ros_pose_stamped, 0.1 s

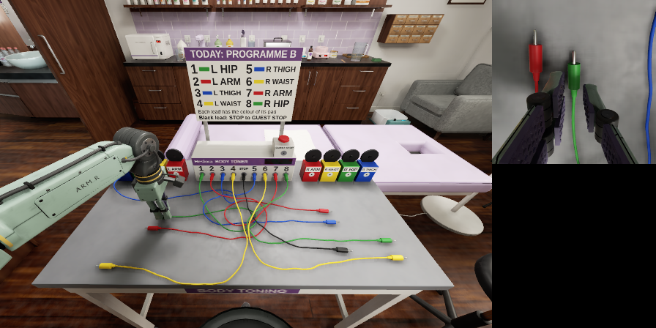R 594 255 39, 0 3 -100, 100 6 0, 18. Base. Head 0 39. Camera 242 0 511, 78 0 -63, 0 -100 0
pose: {position: {x: 0.5942, y: 0.2551, z: 0.0389}, orientation: {x: -0.687, y: -0.726, z: -0.009, w: 0.010}}
gripper: {position: 0.0179}
base: {forward: 0.0000, left: 0.0000, turn_left: 0.000}
head: {pan: -0.001, tilt: 0.680}

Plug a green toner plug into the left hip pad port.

pose: {position: {x: 0.5942, y: 0.2541, z: 0.0229}, orientation: {x: -0.686, y: -0.728, z: -0.011, w: 0.011}}
